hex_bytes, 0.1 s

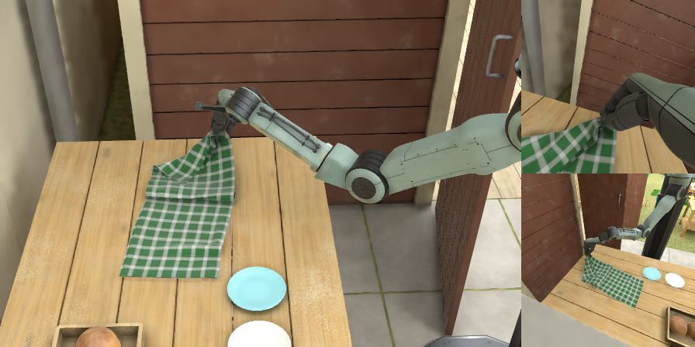R -118 1118 1615, -31 92 23, 10 -21 97, 0, tips 19 49 149, 28 60 150, 5 61 151, -16 59 146. Camera 1225, 0 62 78, 100 0 0

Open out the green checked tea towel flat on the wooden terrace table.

7968D28717DE8097F8FFF800800800800800800800800800800800800
